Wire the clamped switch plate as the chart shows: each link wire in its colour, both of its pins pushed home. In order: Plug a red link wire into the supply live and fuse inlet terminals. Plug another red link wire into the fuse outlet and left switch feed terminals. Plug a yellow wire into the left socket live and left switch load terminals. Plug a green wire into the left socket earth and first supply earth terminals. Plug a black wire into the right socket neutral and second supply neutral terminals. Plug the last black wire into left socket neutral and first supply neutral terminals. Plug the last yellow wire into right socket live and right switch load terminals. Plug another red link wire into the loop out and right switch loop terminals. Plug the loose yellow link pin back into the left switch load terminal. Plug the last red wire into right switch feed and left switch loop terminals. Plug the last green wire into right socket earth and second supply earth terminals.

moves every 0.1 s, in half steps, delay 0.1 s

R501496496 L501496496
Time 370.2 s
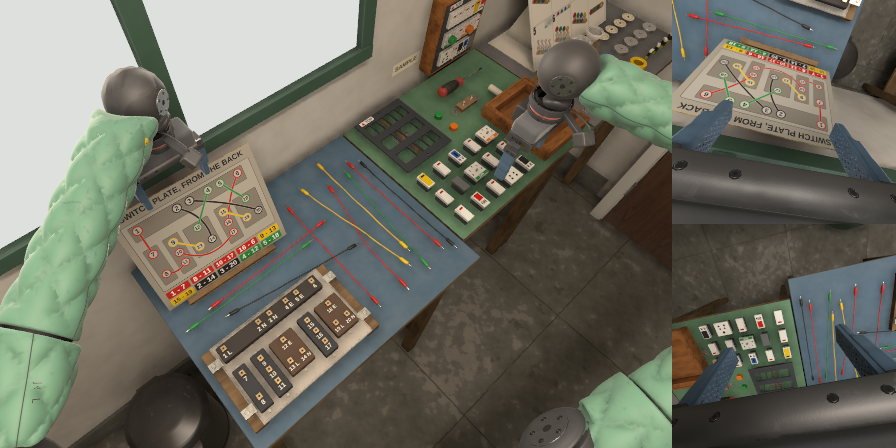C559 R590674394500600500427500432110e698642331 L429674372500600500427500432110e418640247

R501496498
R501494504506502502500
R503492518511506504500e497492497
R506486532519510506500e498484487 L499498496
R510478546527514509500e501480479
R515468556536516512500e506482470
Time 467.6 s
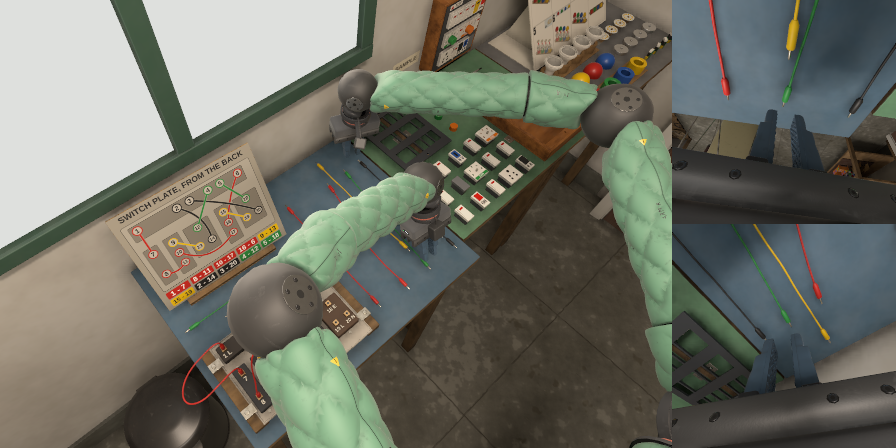C559 R511729442498600504406500466018e633653402 L558744376521593472580500560017e484634296

hold
hold
hold
L503508497485500489500
L503520497469502478500
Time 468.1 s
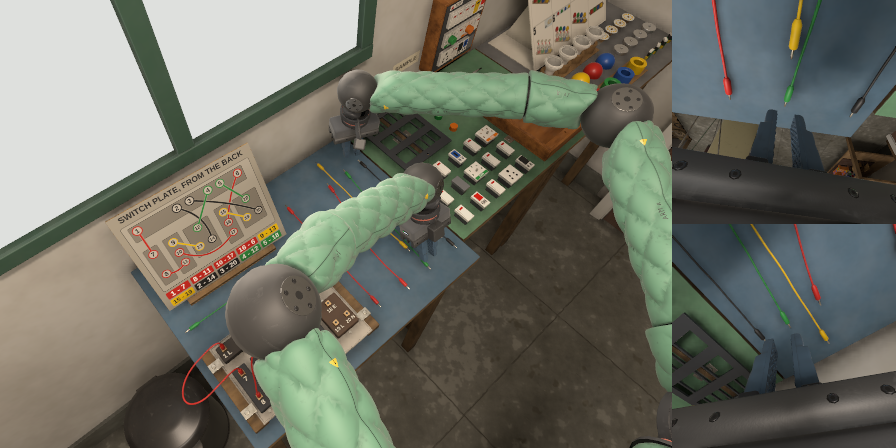C559 R511729441498600504406500466018e633653402 L558744376523592468580500560017e484636297

L501532498461502471500
L501534498463502472500
L503528497470502476500
L504522495478502483500
L501514496
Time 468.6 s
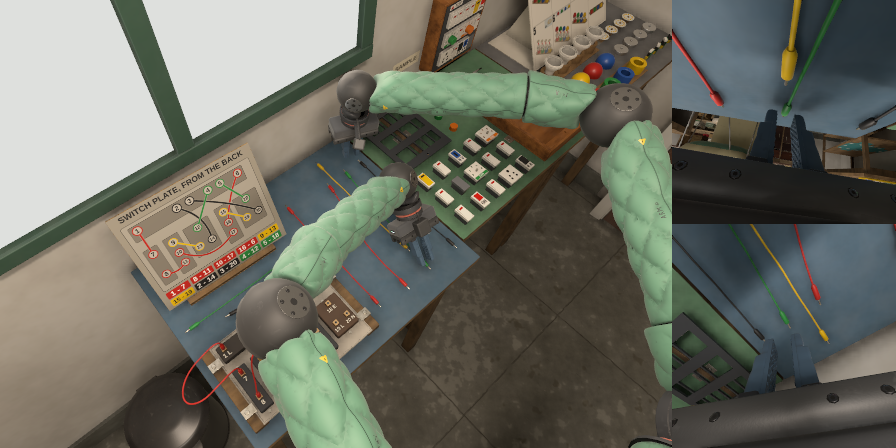C559 R511729441498600504406500466018e633653402 L558752376541572444581500558017e483660303

L501510496
L499502498500500500500
L499500498500500500483
hold
hold
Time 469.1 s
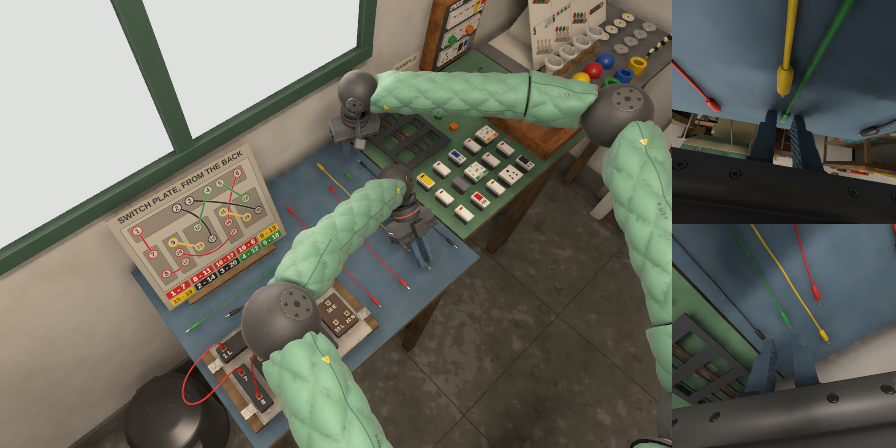C559 R511729441498600504406500466018e633653402 L558753376541570442581500558014e483663303

hold
hold
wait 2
L501488496
L501476498504500501500e509494505
R499500498504498501500 L496466499510500507500
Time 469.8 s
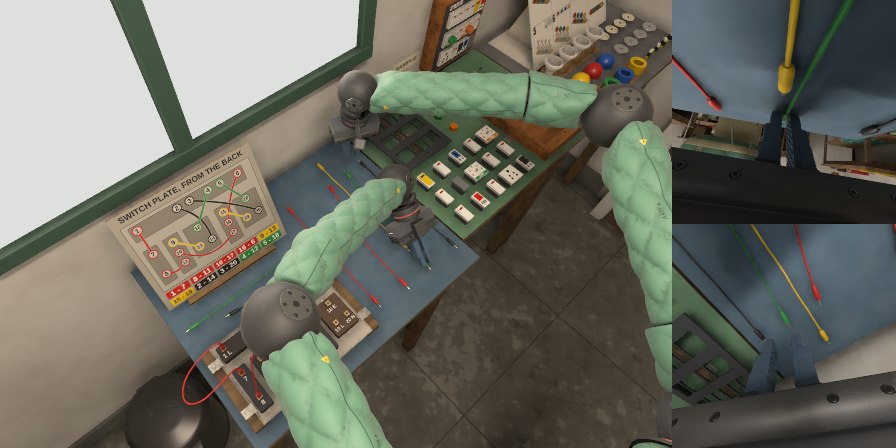C559 R511729441498600504406500466018e633653402 L558752376541571443581500558008e483661303

R501502496506496502500 L492464500521500515500
R501508496508494502500 L488468498532498525500
R501510496510494503500 L484472499541500529500
R499516496511492504500 L483478501548500534500
R501516498511492505500 L480484502552500537500
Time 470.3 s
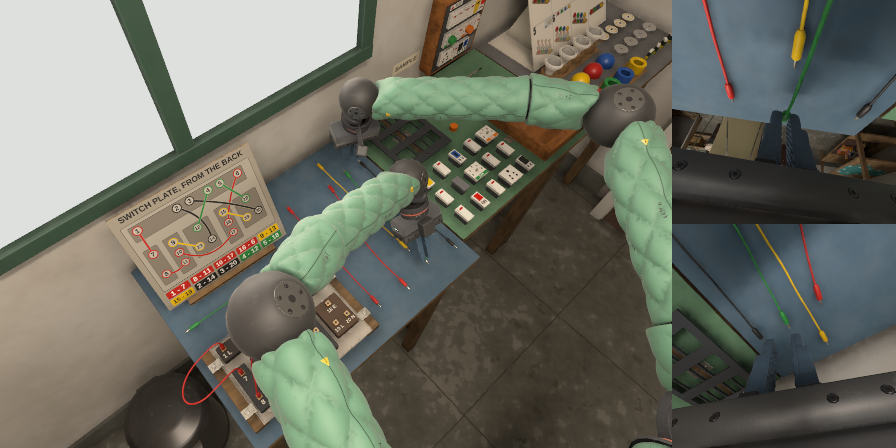C559 R511732441496599511408500462018e635653403 L555745376524591466581500558008e482638297

R500520500513492506500 L480486504557498540500e548382479
R501520498513492506500 L480490504557498540500
R501520498513490506500e498512501 L480492502556500542500e581396489
R501518498513490506500 L479494502556500542500e571426494
R499516498513492506500 L480496504555500540500e579444503
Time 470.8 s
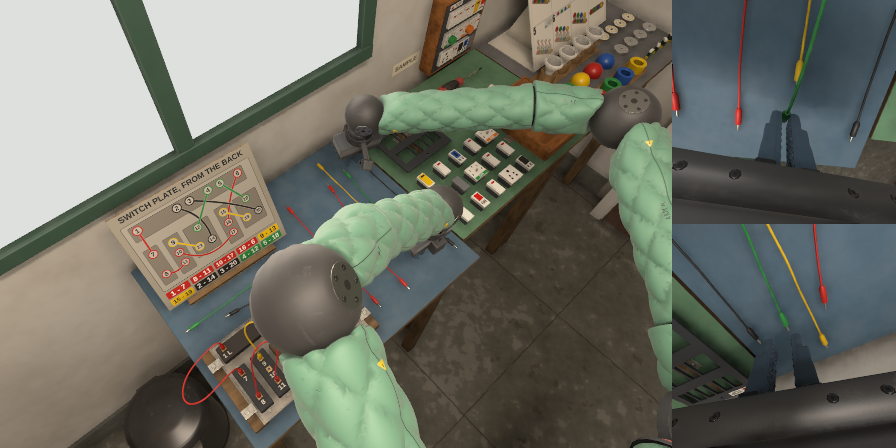C559 R511738441489597521411500454018e638654403 L550743378489598515581500559008e499607291

R497518495513492506500 L480498504553498539500e605450513
R499516498511492505500 L482500505549498538500e591476524
R503514497508494507500 L484504504544498534500e535520530
R501512498507494504500 L484510504538500526500e486554533
R499510498506496502500 L487516502530500520500e471564533
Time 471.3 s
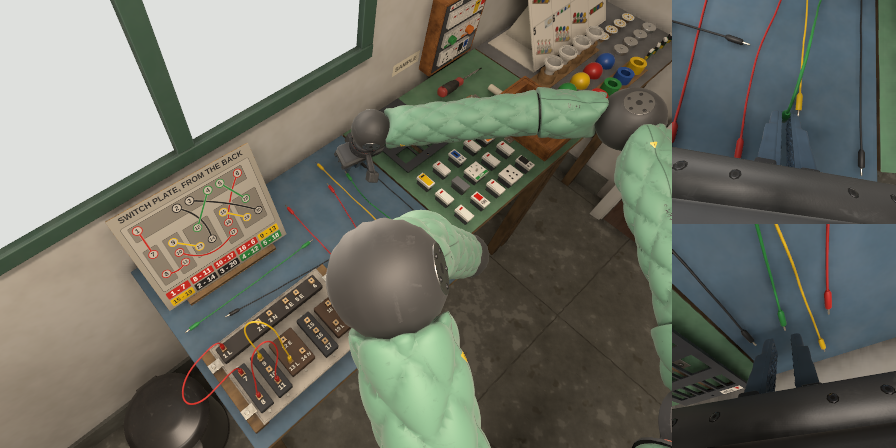C559 R512743441483594529414500449018e641656403 L545745379461577551580501560008e513603294

R497502497504498501500 L491510501517500512500e480550525
hold
hold
hold
hold
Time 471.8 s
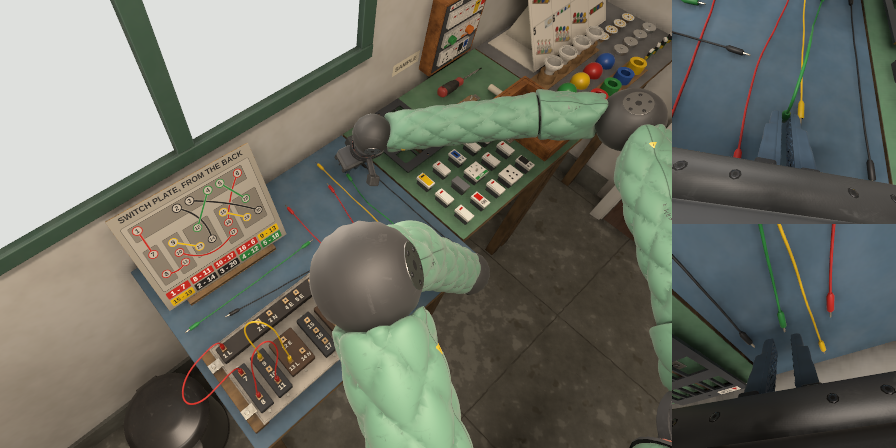C559 R511744441482594530414500448018e641656403 L545746380458571557580500560008e510607296

hold
hold
L496498499
hold
hold
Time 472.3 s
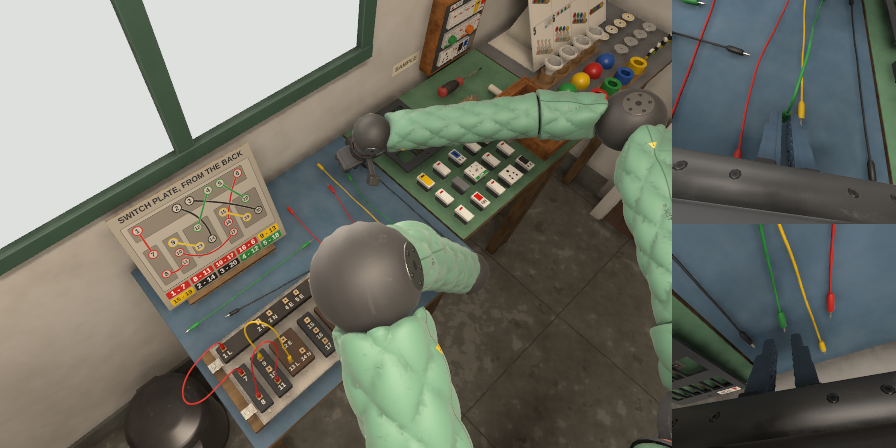C559 R511744441482594530414500448018e641656403 L544747380458571556580500560008e510607296

L501496496
hold
R499502498507500504500
R498512499523502513500
R498522501537504522500
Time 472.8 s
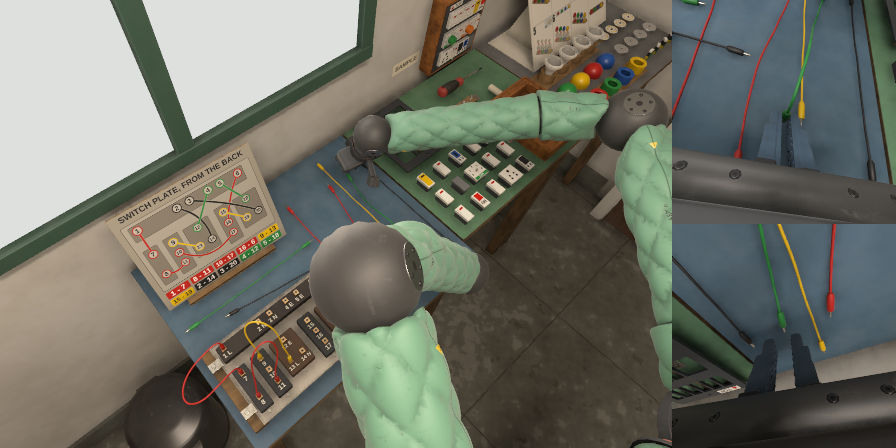C559 R511745442479591536414500449018e643657403 L544747380458571556580500560008e510607296

R498528499542506526500
R498532499539504522500
R497528497530502518500
R499520498519502512500
R501512498
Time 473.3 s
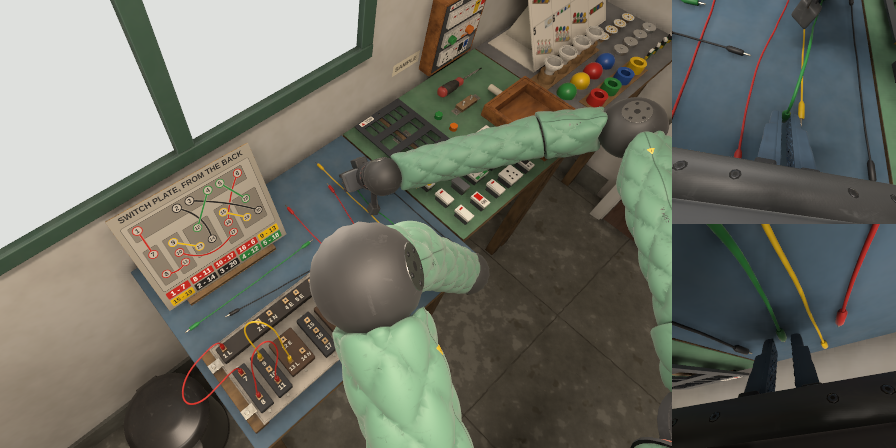C559 R510753442466572561412500452018e646664404 L544747380458571556580500560008e510607296

R501506498504500501500
hold
R501500498500500500483
hold
hold
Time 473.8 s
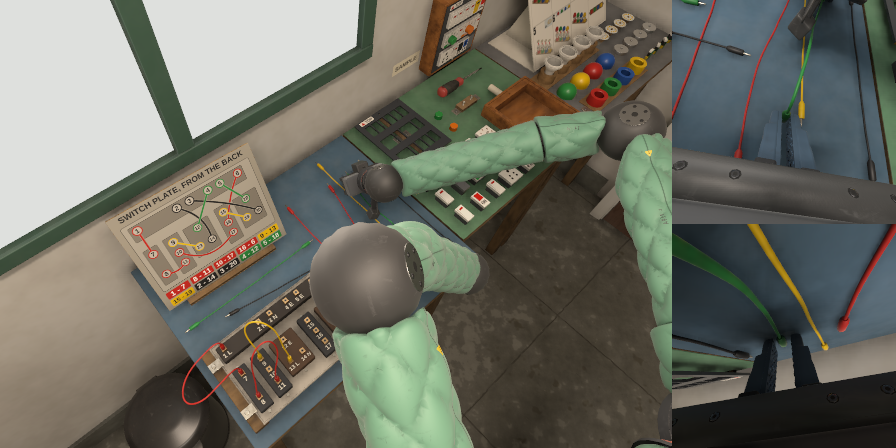C559 R511753442466570562412500452008e646665404 L544747380458571556580500560008e510607296

R499500498
R499494498
R499482498 Le481526509
R496470493495502496500 L494488492502498501500e454532501
R491462481486508491500 L481472481e419536486
R482460463477516487500 L466452469500496500500e408522466
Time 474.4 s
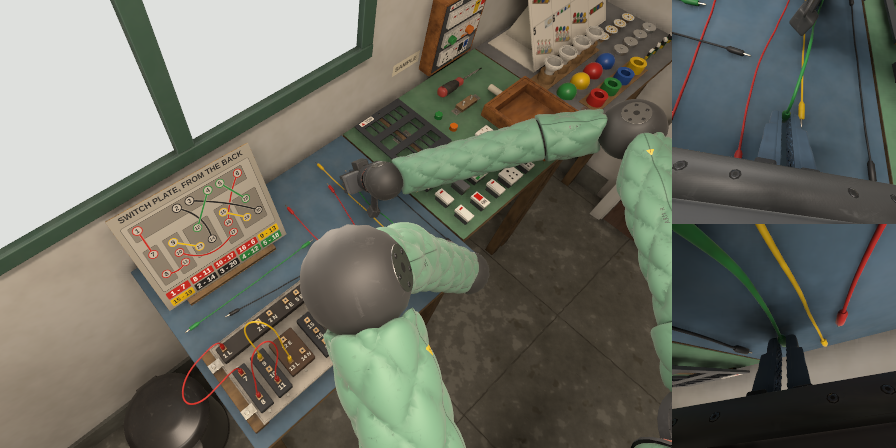C559 R510750441467573561412500453008e645662404 L543746379457571556580500561008e501610294

R474458450465522483500 L450434459500492500500e425490452
R471458439455526482500 L442424451500490500500e447462440
R471458430449528482500 L435416445500490500500e457446430
R469460424446530484500 L430414441500490500500e455444421
R464462418443534487500 L425412437500488500500e454444413
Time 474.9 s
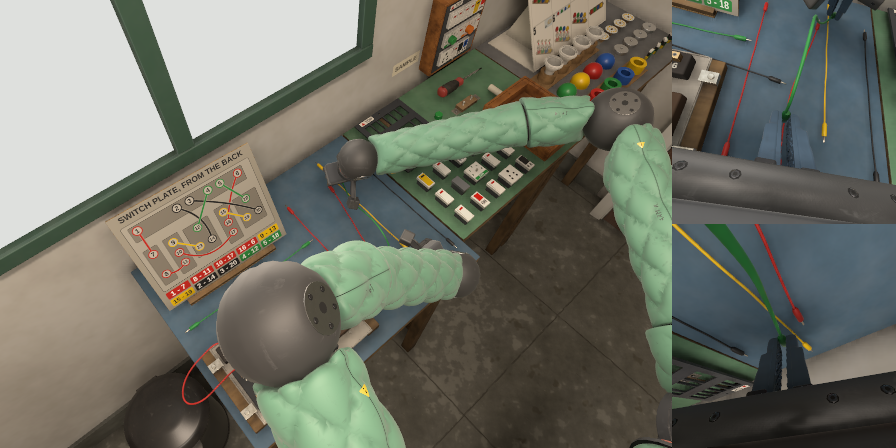C559 R503741427490593535404500473008e630654402 L529728368454571553575500566008e486599275

R462466413440538490500 L419416436500488500500e453450408
R461468409441538495500 L420422434500488500500e455456407
R458470404442540499500 L419424431500488500500e456460403
R461472402445542502500 L420436432499486502500e459472410
R463476401448544507500 L422450434499486502500e454488417
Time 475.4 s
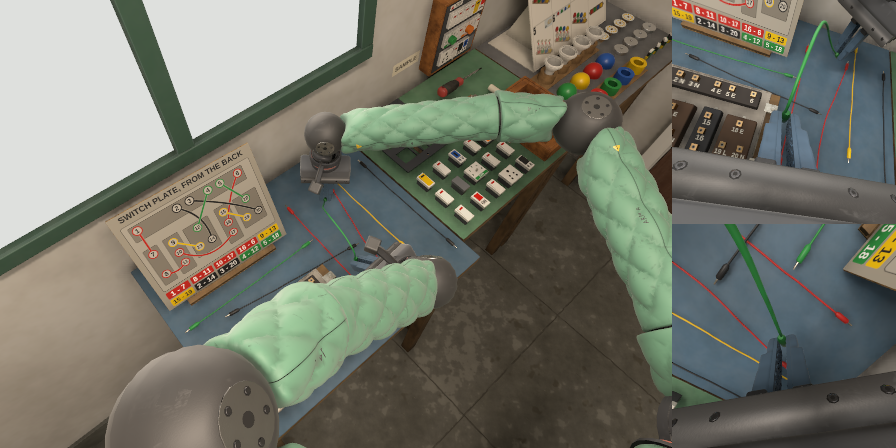C559 R493733405499599486400500506008e619659401 L509708351449571549568499573008e475585249

R461480394451546510500 L420466434500486500500e423522418
R461486390454548513500 L422484434500488500500e412544427
R459490387459550517500 L422508434500488500500e398572437
R465496389465548519500 L429532438499488502500e399592454
R468500386471546518500 L435560440500488500500e395616466
